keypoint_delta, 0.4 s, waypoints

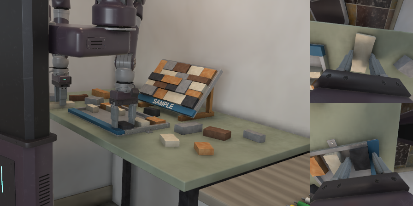R -97 380 1351, 0 100 1, -78 0 -63, 63. L -405 386 1680, 0 100 0, -56 0 83, 48. Base. Camera 413, 1 22 98, 100 -5 0

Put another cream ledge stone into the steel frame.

R518467490513500506489500492 L517459483511501491489501509
